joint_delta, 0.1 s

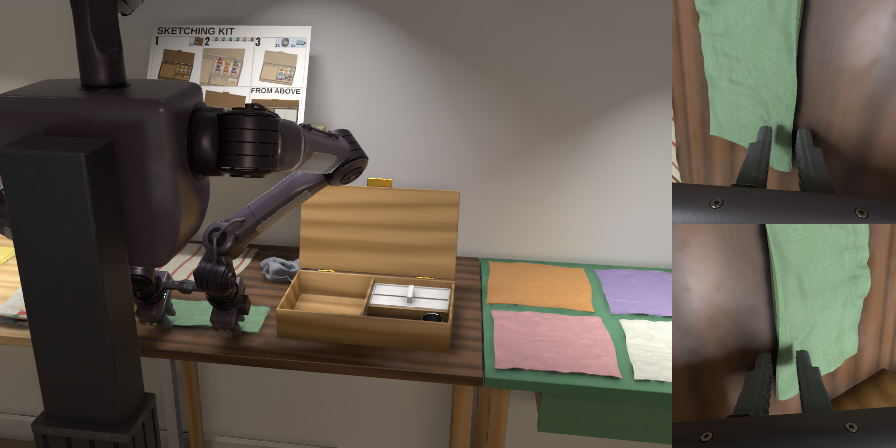R joints 73 23 -131 115 -44 -68 81, 351 -91 27, 57 0 -82, 82 0 57, 20. L joints 40 40 -109 115 26 -74 -10, 352 73 27, 57 0 -82, -82 0 -57, 20. Torso joints 820. Base. Camera -1003 -557 814, 92 16 -36, 17 -99 -1

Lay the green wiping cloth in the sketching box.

R473525538526453469508500 L537495448528535475503500 B500500500
